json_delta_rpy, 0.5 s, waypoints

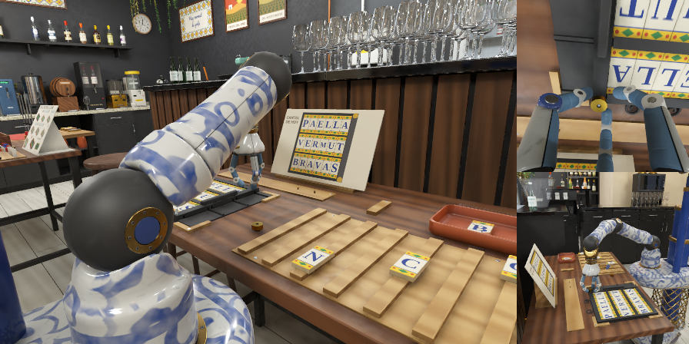R 555 318 25, 0 0 -100, 43 90 0, 36, tips 0 -26 146, 22 13 146, -19 18 146. Base. Camera -63 -344 291, 68 69 -25, 70 -71 -4

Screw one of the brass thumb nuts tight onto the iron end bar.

{"arm": {"position": {"x": 7.6, "y": -4.8, "z": -0.6}, "rotation": {"roll": 0.0, "pitch": -0.1, "yaw": 0.0}, "thumb": {"thumb_x": 0.0, "thumb_y": 0.9, "thumb_z": 0.0}, "index": {"index_x": -1.0, "index_y": -0.4, "index_z": 0.0}, "middle": {"middle_x": -4.3, "middle_y": -5.0, "middle_z": 0.3}}, "base": {"forward": 0.1, "left": -0.1, "turn_left": 0.0}}
